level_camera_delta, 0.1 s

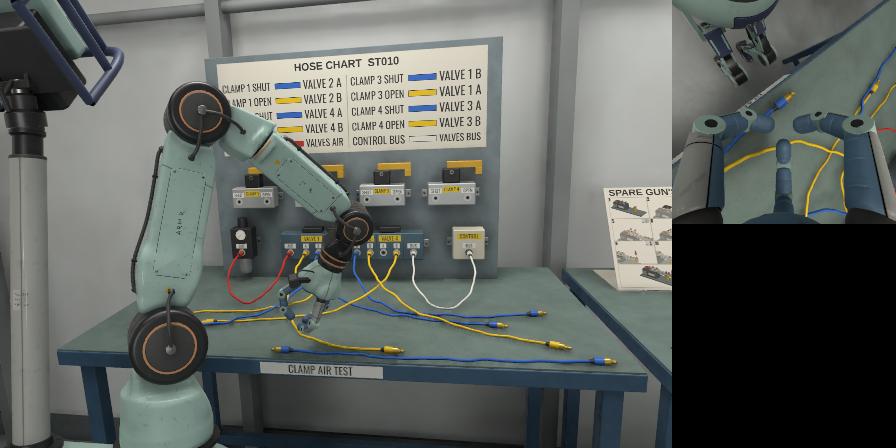R -98 395 930, -49 86 10, -27 -26 93, 24, tips 0 -20 133, 17 10 133, -18 10 133. Base. Camera 463, -1 19 98, 100 4 0

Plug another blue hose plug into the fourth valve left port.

R496527496499499499500i500500500m500500500 B500500500
